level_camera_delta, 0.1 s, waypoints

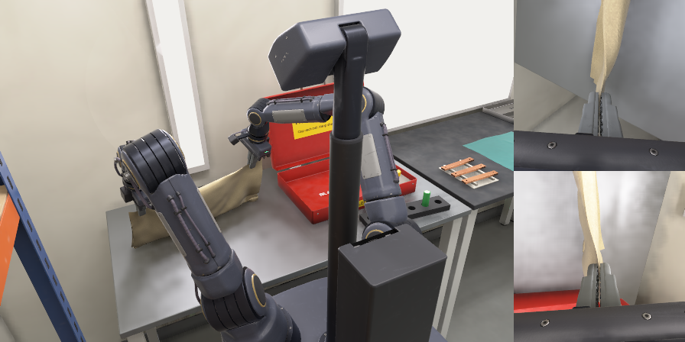R -68 652 1177, -21 93 29, -55 -36 75, 2. L -388 652 942, -21 93 29, 55 36 -75, 2. Base. Camera 826, -4 50 86, 100 8 0

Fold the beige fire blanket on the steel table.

R513520483501500502498 L512520483502500501498 B500500500
